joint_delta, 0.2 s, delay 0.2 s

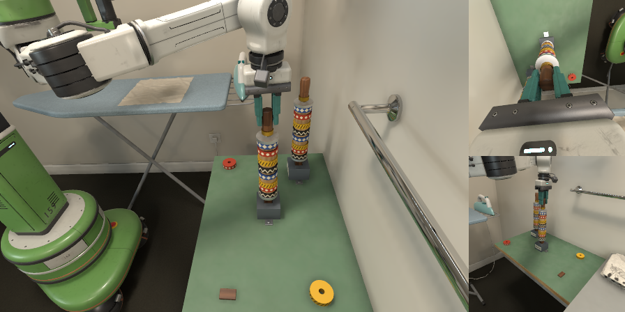R joints 50 98 -85 86 97 -95 -57, 919 -144 333, 0 0 -100, -100 -7 0, 27. Torso joints 385. Base. Camera 904 -669 640, -11 78 -62, 99 7 -9

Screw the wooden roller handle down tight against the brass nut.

R499510486498511512916473 B500500500
